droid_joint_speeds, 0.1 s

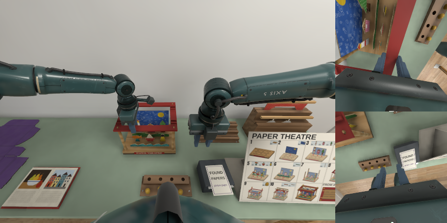R joints 107 37 -111 118 -84 74 -102, 380 -121 243, 0 0 -100, 0 -100 0, 30. L joints 102 31 -117 93 100 -69 -32, 490 147 202, 0 0 -100, -100 -1 0, 29. Torso joints 470. Base. Head 0 41. Camera 113 0 625, 75 0 -66, 0 -100 0

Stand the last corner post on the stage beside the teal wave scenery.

[0.00, 0.00, 0.00, 0.00, 0.00, 0.00, 0.00, 0.73, -0.05, 0.00, -0.02, 0.00, -0.04, 0.04, 0.01, 1.00, 0.000, 0.000, 0.000, 0.00, 0.00, 0.00]
